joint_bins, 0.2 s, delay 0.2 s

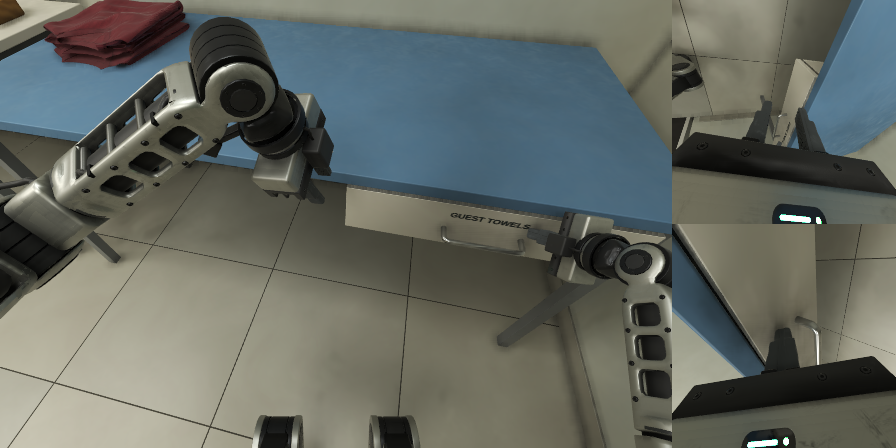R joints -5 19 22 101 42 -57 -105, 470 -395 735, 75 10 -65, -66 15 -74, 0. L joints 56 23 -54 115 54 -99 -34, 433 25 912, 31 -28 -91, 90 -21 37, 34. Torso joints 355. Base. Head 0 52. Camera 115 0 1221, 62 0 -79, 0 -100 0

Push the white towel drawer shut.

128 128 128 128 128 128 128 0 128 128 128 128 128 128 128 79 128 128 128 128 128 128
